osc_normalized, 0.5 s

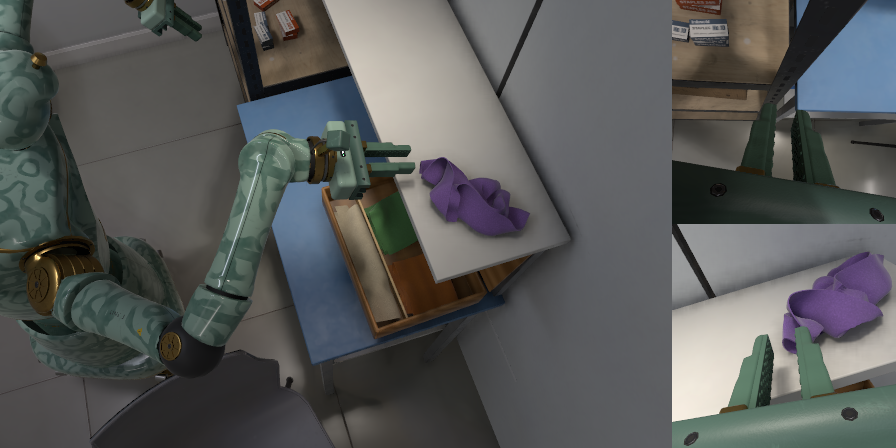R 721 -367 402, 92 -28 -26, -29 -96 0, 20. L 546 208 203, 55 -24 -80, -34 -94 5, 14. Base. Camera 437 -703 1144, 18 35 -92, 89 -45 0

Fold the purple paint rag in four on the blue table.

[0.036, 0.000, -0.006, -0.033, 0.022, 0.006, 0.64, 0.000, 0.000, 0.000, 0.000, 0.000, 0.000, 0.74, 0.000, 0.000, 0.000]
